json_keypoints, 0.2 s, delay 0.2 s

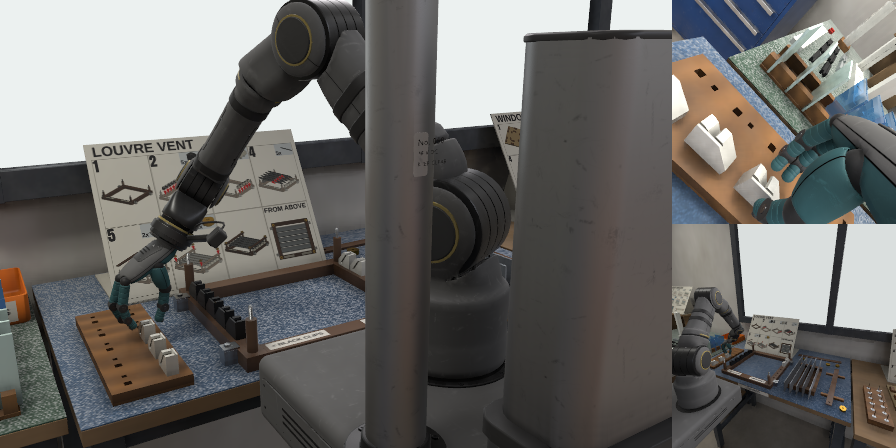R 437 253 48, 0 0 -100, -1 100 0, 27, tips 13 20 104, 18 59 105, 3 59 105. Base. Camera -446 440 421, 83 -49 -26, -51 -86 -1
{"arm": {"points": [437.0, 253.0, 168.5, 437.3, 229.3, 48.5, 437.1, 276.2, 48.4], "thumb": [12.9, 19.5, 104.3], "index": [17.9, 58.8, 105.2], "middle": [3.1, 59.3, 105.4]}, "base": [0.0, 0.0, 0.000]}

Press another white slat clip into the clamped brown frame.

{"arm": {"points": [436.5, 252.3, 156.0, 436.7, 228.7, 36.0, 436.5, 275.6, 36.0], "thumb": [13.1, 18.8, 104.3], "index": [17.9, 58.4, 105.2], "middle": [3.1, 59.2, 105.4]}, "base": [0.1, 0.3, 0.000]}
